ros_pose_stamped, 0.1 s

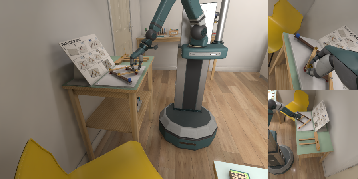R 376 -408 853, 4 -5 -100, 59 -81 6, 10, tips 15 29 124, 16 64 126, 7 44 71. Base. Camera 1284 -164 1174, -85 -25 -46, -25 97 -7
pose: {position: {x: 0.3756, y: -0.4081, z: 0.8528}, orientation: {x: 0.950, y: 0.310, z: 0.009, w: 0.030}}
gripper: {position: 0.0104}
thumb: {thumb_x: 0.0152, thumb_y: 0.0285, thumb_z: 0.1244}
index: {index_x: 0.0162, index_y: 0.0638, index_z: 0.1261}
middle: {middle_x: 0.0069, middle_y: 0.0441, middle_z: 0.0705}
base: {forward: 0.0000, left: 0.0000, turn_left: 0.000}

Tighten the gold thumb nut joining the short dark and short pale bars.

pose: {position: {x: 0.3756, y: -0.4082, z: 0.8529}, orientation: {x: 0.950, y: 0.310, z: 0.009, w: 0.030}}
gripper: {position: 0.0056}
thumb: {thumb_x: 0.0019, thumb_y: 0.0331, thumb_z: 0.1244}
index: {index_x: 0.0275, index_y: 0.0592, index_z: 0.1261}
middle: {middle_x: 0.0069, middle_y: 0.0441, middle_z: 0.0702}
